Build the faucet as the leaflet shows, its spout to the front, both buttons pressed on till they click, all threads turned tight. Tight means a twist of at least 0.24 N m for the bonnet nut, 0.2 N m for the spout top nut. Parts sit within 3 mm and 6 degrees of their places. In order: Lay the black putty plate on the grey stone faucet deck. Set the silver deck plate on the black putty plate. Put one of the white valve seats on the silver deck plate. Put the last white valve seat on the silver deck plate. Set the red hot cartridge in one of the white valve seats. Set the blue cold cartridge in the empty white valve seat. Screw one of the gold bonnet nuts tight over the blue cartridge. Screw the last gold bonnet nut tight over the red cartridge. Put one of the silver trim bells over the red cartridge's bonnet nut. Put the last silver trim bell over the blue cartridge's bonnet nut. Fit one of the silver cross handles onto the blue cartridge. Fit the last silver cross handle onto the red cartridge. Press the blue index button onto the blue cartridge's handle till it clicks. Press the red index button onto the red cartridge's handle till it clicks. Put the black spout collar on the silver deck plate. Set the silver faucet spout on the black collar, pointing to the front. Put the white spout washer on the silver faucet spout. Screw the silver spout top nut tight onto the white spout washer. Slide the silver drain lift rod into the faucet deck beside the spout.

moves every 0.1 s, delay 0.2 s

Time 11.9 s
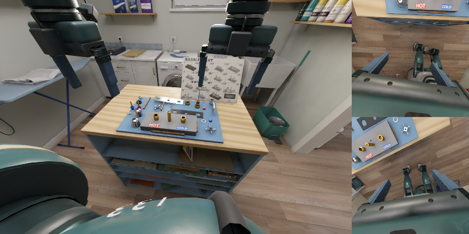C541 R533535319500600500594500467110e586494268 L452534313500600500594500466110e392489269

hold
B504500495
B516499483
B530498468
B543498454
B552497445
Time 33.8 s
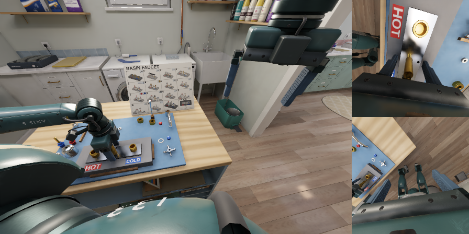C541 R547535307500600500594500467110e602495258 L437607317501600499483501599065e375537278

L498453507
L495461516499500500500
L491481529
L488501540
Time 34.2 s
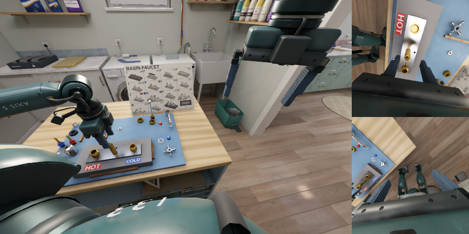C541 R547535307500600500594500467110e601495258 L437590319501600500482500598052e375535276

L486518546
L484528549501500501500
L483532550
L484533549e514515524
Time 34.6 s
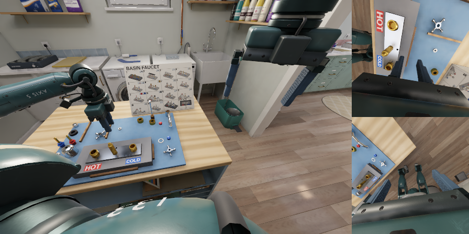C541 R547535307500600500594500467110e602495258 L431590338501600499483501598034e378540284

L486535543
L489534535
L494529519
L497521507
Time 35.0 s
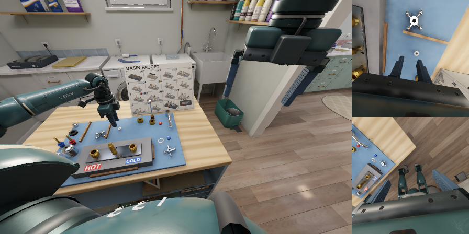C541 R547535307500600500594500467110e602495258 L425605358501600499482501598034e384547294

L499511501
L500503500501500500500
hold
hold
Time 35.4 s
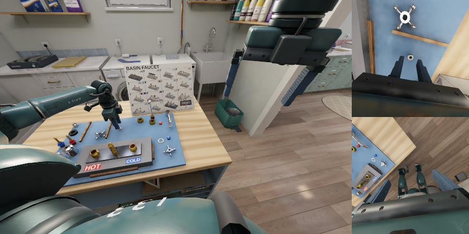C541 R547535307500600500594500467110e602495258 L424612361501600500483500598034e386551297

hold
L500506500
L499512500
L499514500
L500513500
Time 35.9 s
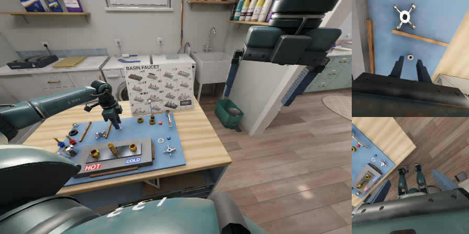C541 R547535307500600500594500467110e601495258 L424613361501600500483500598034e386551296

L501508500
hold
hold
L500500500500500500479
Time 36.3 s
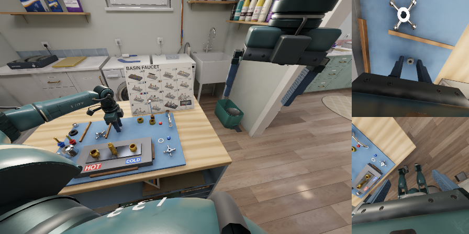C541 R547535307500600500594500467110e602495258 L424618361501600500483500598034e386552297

hold
hold
hold
hold
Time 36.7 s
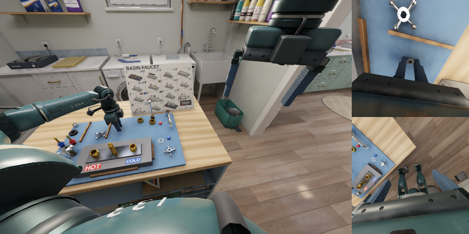C541 R547535307500600500594500467110e601495258 L424618361501600500482500598017e386552297

hold
L500493499
L502485498500501500500
L508479490500506500500
L516477481500511500500
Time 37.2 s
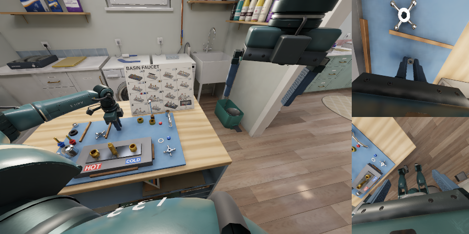C541 R547535307500600500594500467110e602495258 L424616361501600500483500598016e386552296

L525479470500517500500
L531482461500522500500
L535484457499525500500
L536485456499526500500
